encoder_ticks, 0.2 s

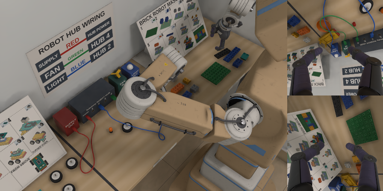R joints 128 20 -121 131 -72 1 47, 369 -249 172, 31 -21 -93, -78 50 -38, 51, tips 0 -34 146, 0 33 146. L joints 119 38 -103 132 -68 -8 69, 398 181 202, 42 -20 -88, 43 90 0, 60, tips 0 38 146, 0 -38 147. Torso joints 486. Base. Camera -92 805 1152, 40 -47 -78, -76 -65 -1
3509,2280,672,3543,1227,2058,2582,51,0,-34,146,0,33,146,3396,2481,876,3553,1269,1959,2836,60,0,38,146,0,-38,147,486,0,0,2048

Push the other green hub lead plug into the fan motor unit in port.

done
